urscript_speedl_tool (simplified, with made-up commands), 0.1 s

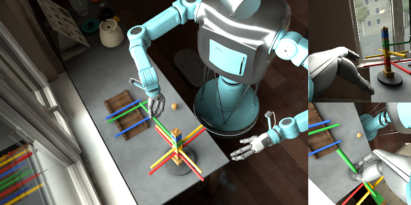R -128 1147 594, -29 73 -62, 61 64 47, 7, tips 16 35 124, 25 56 125, 6 58 125. L 233 1199 442, -76 65 6, 48 49 73, 96, tips 15 12 123, 21 -106 124, 4 -106 125. Base. Camera 2094, -9 86 50, 99 11 0

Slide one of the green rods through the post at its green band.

right: speedl(in_tool([-0.051, -0.001, 0.011, 0.00, 0.00, 0.00]), a=5)
right: rq_move(255)
right: set_thumb([0.000, 0.000, 0.000])
right: set_index([0.000, 0.000, 0.000])
right: set_middle([0.000, 0.000, 0.000])
left: speedl(in_tool([0.000, 0.000, 0.000, 0.00, 0.00, 0.00]), a=5)
left: rq_move(0)
left: set_thumb([0.000, 0.000, 0.000])
left: set_index([0.000, 0.000, 0.000])
left: set_middle([0.000, 0.000, 0.000])
set_base([0.000, 0.000, 0.00])
